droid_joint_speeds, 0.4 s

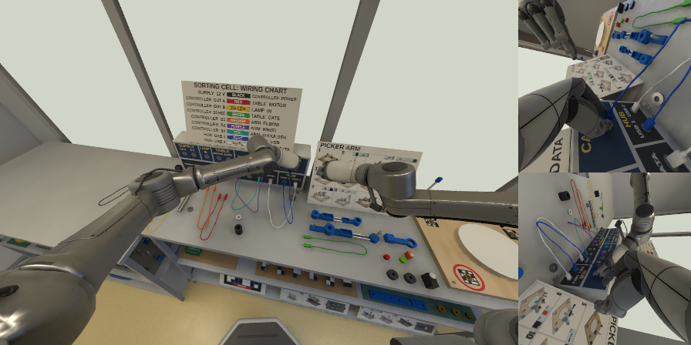R joints 50 86 -81 127 -11 -21 34, 591 -279 1045, 74 -14 -66, 24 97 6, 20, tips 14 26 134, 16 76 135, 7 47 80, -11 43 71. L joints 64 18 -65 83 62 -39 -47, 707 -164 969, 57 -21 -79, 30 95 -4, 1, tips 17 -40 134, 17 -65 137, 7 -49 67, -11 -46 60. Torso joints 797. Base. Camera 135 -5 1500, 72 -2 -69, -3 -100 0

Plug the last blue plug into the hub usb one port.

[0.00, 0.01, 0.00, 0.01, 0.00, -0.01, 0.00, 0.81, 0.000, 0.000, 0.000, 0.000, 0.000, 0.000, 0.000, 0.000, 0.000, 0.000, 0.000, 0.000, -0.01, 0.01, 0.00, 0.04, -0.04, -0.01, 0.03, 1.00, -0.007, 0.025, 0.016, -0.005, -0.024, 0.016, 0.000, 0.000, 0.000, 0.000, 0.000, 0.000, 0.000, 0.000, 0.000, 0.000]
